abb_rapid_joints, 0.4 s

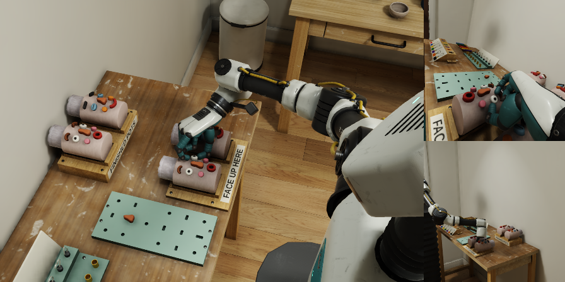R joints 4 55 64 121 -77 -72, 371 -433 78, 3 53 -85, 71 59 39, 12, tips 18 28 107, 18 65 107, 7 45 65, -10 42 57, -22 41 52. Torso joints 446. Base. Camera 140 286 1107, 15 -60 -78, -97 -25 1
MoveAbsJ [4.3,54.5,64.0,120.8,-77.1,-72.5], vmax, fine, tool0;
g_MoveTo 12.0;
Set_thumb [17.6,27.8,106.6];
Set_index [17.9,65.0,107.4];
Set_middle [6.6,44.5,64.7];
Set_ring [-10.2,42.1,57.1];
Set_little [-21.6,41.4,52.0];
Set_torso [445.5];
Set_base [0.0,0.0,0.0];

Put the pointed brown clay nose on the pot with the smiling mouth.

MoveAbsJ [4.2,55.4,64.3,121.5,-77.3,-72.2], vmax, fine, tool0;
g_MoveTo 11.1;
Set_thumb [17.6,27.9,107.0];
Set_index [18.0,64.5,107.7];
Set_middle [6.6,44.0,72.5];
Set_ring [-10.2,41.1,61.1];
Set_little [-21.6,41.2,55.8];
Set_base [-0.1,0.0,0.0];
